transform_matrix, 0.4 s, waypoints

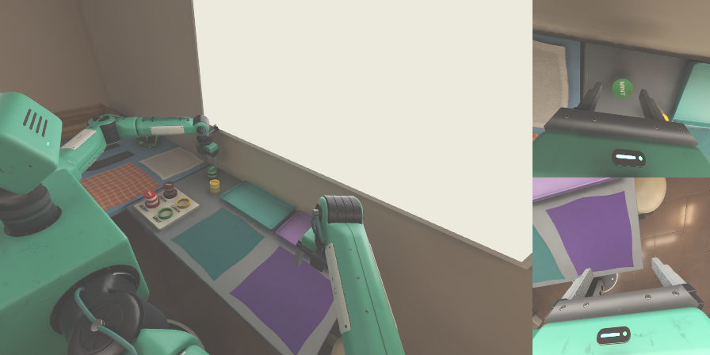R 443 -412 196, 0 0 -100, 0 -100 0, 110. L 695 326 90, 18 1 -98, 0 -100 -1, 70. Base. Camera 78 -515 725, 64 51 -57, 65 -76 5
right matrix: 1.000 0.000 -0.002 0.443 0.000 -1.000 0.001 -0.412 -0.002 -0.001 -1.000 0.196; gripper: 0.110
left matrix: 0.984 -0.003 0.177 0.695 -0.005 -1.000 0.013 0.326 0.177 -0.013 -0.984 0.090; gripper: 0.070
base: 0.000 0.000 0.000

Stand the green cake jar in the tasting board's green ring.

right matrix: 1.000 -0.001 -0.001 0.443 -0.001 -1.000 0.000 -0.412 -0.001 0.000 -1.000 0.196
left matrix: 0.984 -0.003 0.177 0.693 -0.005 -1.000 0.013 0.321 0.177 -0.014 -0.984 0.056; gripper: 0.040
